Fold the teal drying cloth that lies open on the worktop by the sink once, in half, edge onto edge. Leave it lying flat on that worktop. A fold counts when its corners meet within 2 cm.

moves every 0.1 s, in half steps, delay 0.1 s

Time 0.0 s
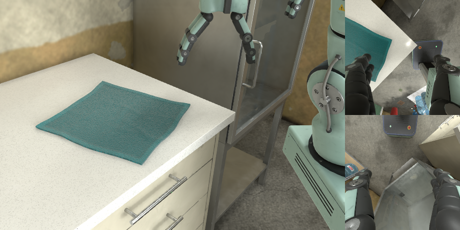C531 R621570518500600500400500491153t500408677i515590678m485590678e684486456 L537587461500600500600500509152t500592677i515409678m485409678e562476387

hold
L496502502500510500500t500496500i500504500m500504500
L489506505500524500500t500493500i500508500m500508500
L484510508500534500500t500490500i500510500m500510500
L482512509500538500500t500490500i500510500m500510500
L484512508500538500500t500491500i500510500m500510500
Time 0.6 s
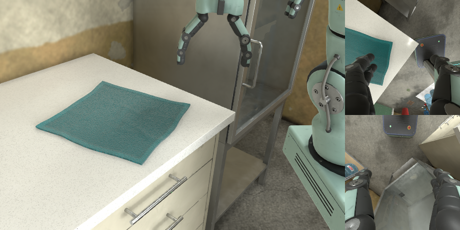C531 R621570518500600500400500491153t500408677i515590678m485590678e684486456 L534589463500600500599500487137t500581677i515421678m485421678e560476389

L484512508500536500500t500493500i500510500m500510500
L484510508500536500500t500494500i500510500m500510500
L484512508500538500500t500494500i500510500m500510500
L485512510500538500500t500493500i500511500m500511500
L486512507501536502500t500493500i500511500m500511500
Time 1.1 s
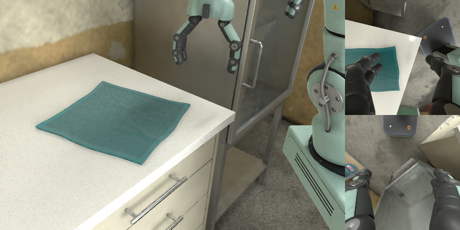C531 R621570518500600500400500491153t500408677i515590678m485590678e684486456 L530592465500600500588500453110t500570677i515437678m485437678e557477394

L486512507501536502500t500492500i500511500m500511500
L486514507500536500500t500492500i500511500m500511500
L486514507500536500500t500491500i500511500m500511500
L486514507500536500500t500491500i500511500m500511500
L487514506500538500500t500491500i500512500m500512500
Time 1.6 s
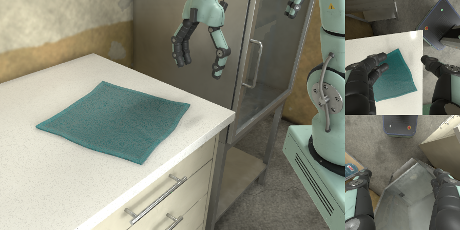C531 R621570518500600500400500491153t500408677i515590678m485590678e684486456 L526596467500600500568500426080t500557677i515454678m485454678e554478398

L487516506500538500500t500492500i500512500m500512500
L487516506500536500500t500491500i500512500m500512500
L487516506500536500500t500490500i500505500m500505500
L487516506502536499500t500489500i500504500m500504500
L489518505502538499500t500489500
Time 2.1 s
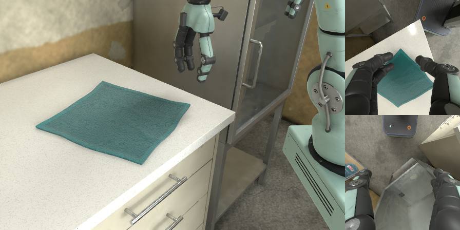C531 R621570518500600500400500491153t500408677i515590678m485590678e684486456 L523600468500600500542500409054t500544677i515467678m485467678e552479402

L489518505501538502500t500499499
L491518504501536502500t500493498i500507498m500507498
L493518504500536500500t500497500i500501500m500501500
L493520504500536500500t500496500i500499500m500499500
L493520504500536500500t500498500i500501500m500501500
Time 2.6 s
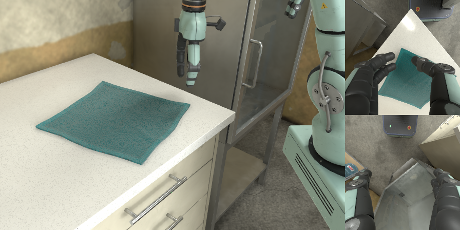C531 R621570518500600500400500491153t500408677i515590678m485590678e684486456 L520605470500600500508500400040t500534676i515472678m485472678e550480406

L495520503500538500500t500498500i500499500m500499500
L495520503500538500500i500499500m500499500
L496520502500536500500
L498520501501536502500
L500522500501536502500
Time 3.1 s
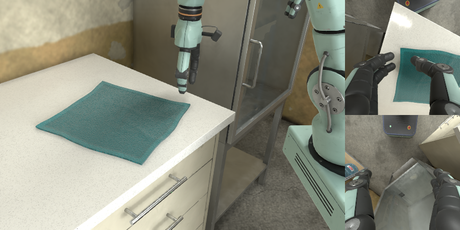C531 R621570518500600500400500491153t500408677i515590678m485590678e684486456 L519611470500600500470500404040t500532676i515470678m485470678e547482410

L500516500500528500500
hold
hold
hold
L500512500
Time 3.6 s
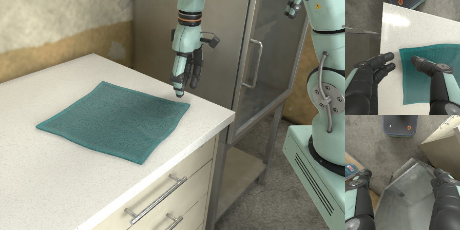C531 R621570518500600500400500491153t500408677i515590678m485590678e684486456 L519613470500600500459500409040t500532676i515470678m485470678e546483411

L499528498
L499534498
L499532498
L501532497
L501532497
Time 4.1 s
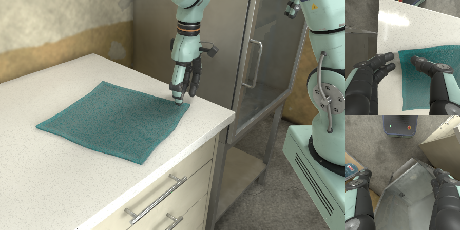C531 R621570518500600500400500491153t500408677i515590678m485590678e684486456 L519622470500600500459500409040t500532676i515470678m485470678e543485416

L500524500500502500500
L500516500
hold
hold
hold
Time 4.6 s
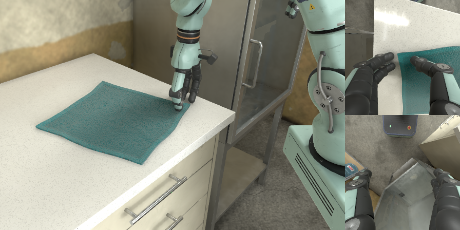C531 R622570518500600500400500491153t500408677i515590678m485590678e684486456 L519625470500600499458499409039t500532676i515470678m485470678e541487418

L501506502t500498501i500503500m500503500
Lt500494501i500505500m500505500
Lt500491500
Lt500501500i500505500m500505500
Li500505500m500505500
hold
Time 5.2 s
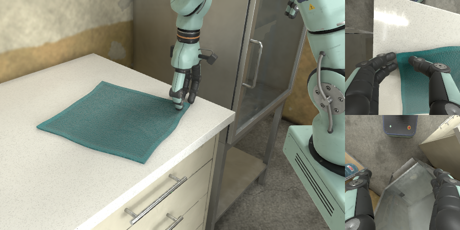C531 R621570518500600500400500491153t500408677i515590678m485590678e684486456 L519625470500600499459499409029t500528676i515476678m485476678e541487419

L500506500t500490498i500505498m500505498
Lt500480494i500511495m500511495
Lt500473490i500516493m500516493
Lt500480492i500514495m500514495
Lt500491498i500508499m500508499
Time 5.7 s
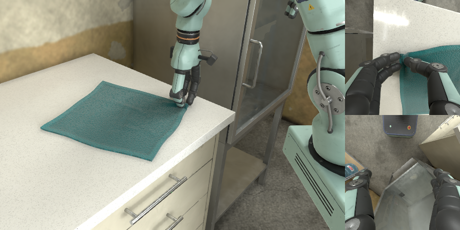C531 R621570518500600500400500491153t500408677i515590678m485590678e684486456 L518625470500600499458499409000t500511670i515488673m485488673e541487419

Lt500498501i500504501m500503501
Lt500501502i500501501m500501501
Lt500499501i500503500m500502500
Lt500490496i500510496m500509497
L499500498t500486494i500513495m500512496
L499488498t500485493i500514494m500513495
L499472494
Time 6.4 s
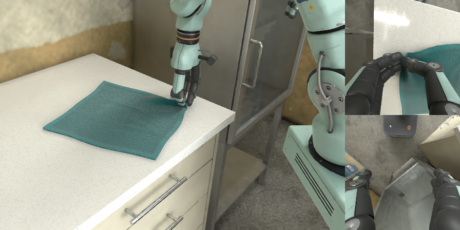C531 R621570518500600500400500491153t500408677i515590678m485590678e684486456 L519625470500600500458500409000t500508672i515490675m485491675e541487418

L496456488t500485492i500514494m500513494
L494444479i500515494
L486438462t500484492
L479438448500500500500
L474448435m500513495
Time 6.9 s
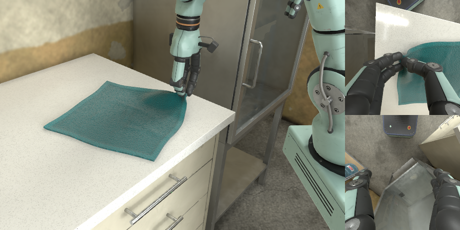C531 R621570518500600500400500491153t500408677i515590678m485590678e684486457 L516612463500600500458500409000t500507673i515491676m485493675e549481405

L474460426i500515493
L472474420m500514494
L469486419t500484492i500516493
L468498418
L468508418t500485492
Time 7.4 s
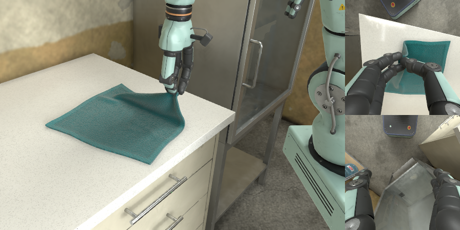C531 R621570518500600500400500491153t500408677i515590678m485590678e684486456 L509604443500600500458501409000t500505672i515491677m485497674e556478392

L473518424t500485492i500517492m500510495
L476524434
L481526449
L484522463t500485492
L493512481
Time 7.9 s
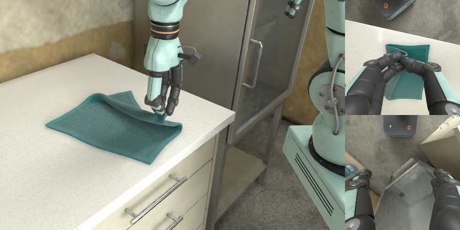C531 R621570518500600500400500491153t500408677i515590678m485590678e684486456 L502609426500600500458500409000t500505672i515491677m485497674e556478391

L499504494i500518492m500511495
hold
hold
Lt500484492
hold
L499504494
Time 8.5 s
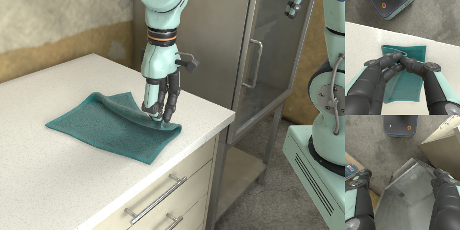C531 R621570518500600500400500491153t500408677i515590678m485590678e684486456 L502610424500600500458500409000t500504673i515491677m485497675e555478391

L495514480i500514493m500513494
L491522469t500485491
L489526465
L490528467
L491532469
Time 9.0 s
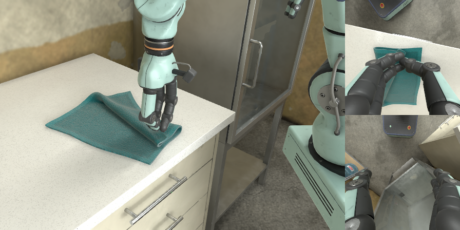C531 R621570518500600500400500491153t500408677i515590678m485590678e684486456 L500615418500600500458500409000t500503672i515496675m485496675e552479393

L494532474
L496526482t500486492i500513494m500512494
L498518492t500490494i500509496m500509496
L499510498t500503499i500497499m500496500
L500504500t500521503i500483502m500482503
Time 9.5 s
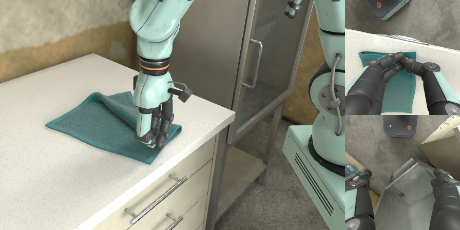C531 R621570518500600500400500491153t500408677i515590678m485590678e684486456 L498622413500600500458500409000t500504672i515496676m485496675e548481396

Lt500527504i500475503m500478503
Lt500525504i500477503m500477503
Lt500513501
hold
Lt500501500
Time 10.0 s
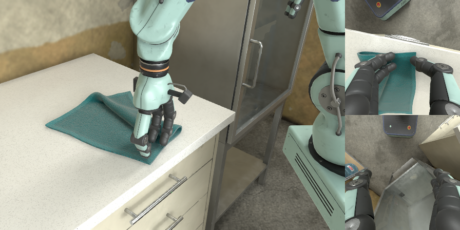C531 R621570518500600500400500491153t500408677i515590678m485590678e684486456 L498622413500600500458500409039t500532676i515470679m485471678e548481396

hold
L500496500i500501500
L497482504t500499500m500501499
L494464510500502500500
L489452528500512500500
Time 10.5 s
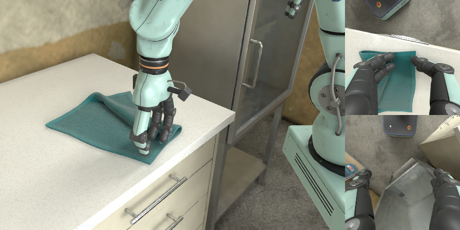C531 R621570518500600500400500491153t500408677i515590678m485590678e684486456 L498618414500600500458500409041t500533676i515469679m485470678e551480394

L481448547500520500500
L476454568500526500500
L471464581500528500500
L470476588500528500500
L471484590500528500500
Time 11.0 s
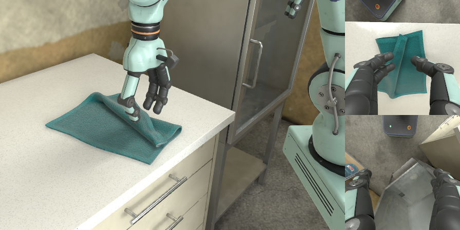C531 R621570518500600500400500491153t500408677i515590678m485590678e684486456 L492608429500600500440500420041t500532676i515469679m485470678e551480395

L471490590502528499500
L471494590502528499500
L471500590500526500500
L472504592500528500500
L472510592501528502500
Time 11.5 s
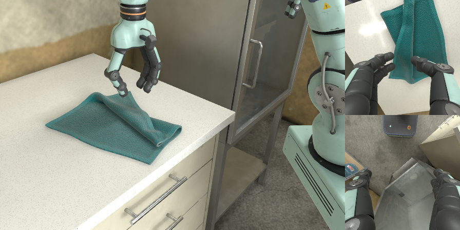C531 R621570518500600500400500491153t500408677i515590678m485590678e684486456 L483606456501600499420500440041t500532676i515469679m485470678e541486412

L474516587503528501500
L476522579503528501500
L480526563501526502500
L487528542501526502500
L493524521503524501500
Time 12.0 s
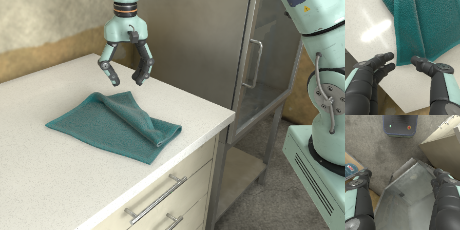C531 R621570518500600500400500491153t500408677i515590678m485590678e684486456 L478612475500600499407500462041t500532676i515469679m485470678e533494426

L497512508503516501500
L500504500
L502500499500500500500
hold
hold
L502506513500496500500
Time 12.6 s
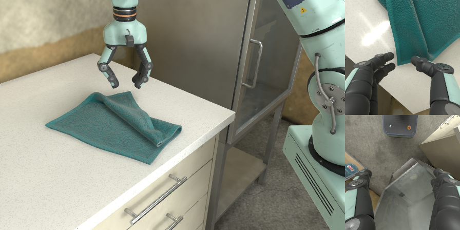C531 R621570518500600500400500491153t500408677i515590678m485590678e684486456 L477614476500600500405500468041t500532676i515469679m485470678e532495426

L503516523500492500500
L504526527500492500500
L504534521500492500500
L503534514500492500500
L502534508500492500500
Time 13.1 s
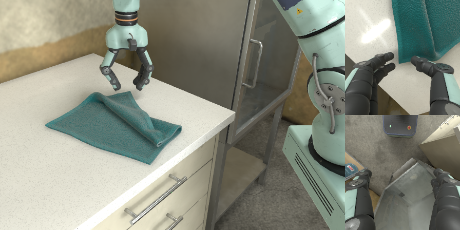C531 R621570518500600500400500491153t500408677i515590678m485590678e684486456 L478619481500600500407500463041t500532676i515469679m485470678e531498431

L500526504501494502500
L500518500
L502508499
Lt500500501
hold
